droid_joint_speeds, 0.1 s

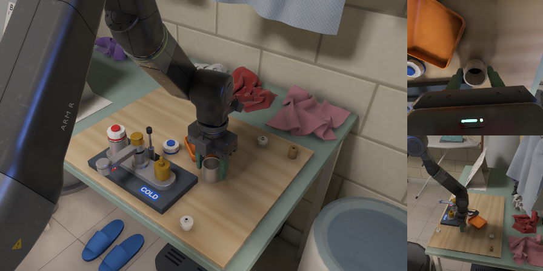R joints -18 56 81 0 42 14, 591 103 40, 0 0 -100, 7 -100 0, 57. Torso joints 484. Base. Camera 119 -284 619, 59 52 -61, 66 -75 1

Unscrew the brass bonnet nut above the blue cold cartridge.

[0.00, -0.13, 0.00, 0.00, 0.13, 0.00, 0.44, 0.000, 0.000, 0.000, 0.00]
